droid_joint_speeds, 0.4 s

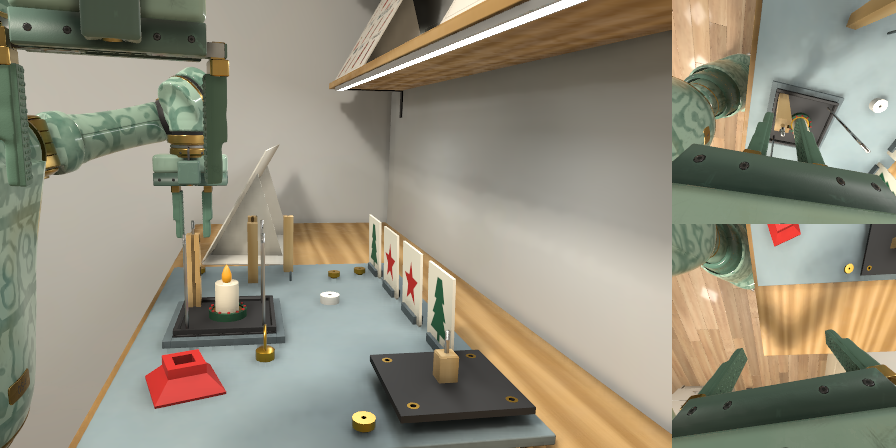R joints 137 65 -88 117 -119 149 -102, 362 -301 292, -1 1 -100, 98 18 -1, 110. L joints 115 52 -87 133 -112 115 -46, 357 186 153, 0 -1 -100, 100 0 0, 30. Torso joints 276. Base. Camera 447 -678 322, 16 97 -18, 99 -16 2

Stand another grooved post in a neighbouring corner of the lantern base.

[0.00, 0.00, 0.00, 0.00, 0.00, 0.00, 0.00, 0.00, 0.32, 0.21, -0.03, -0.26, 0.08, 0.30, -0.59, 0.72, 0.000, 0.000, 0.000, 0.000]
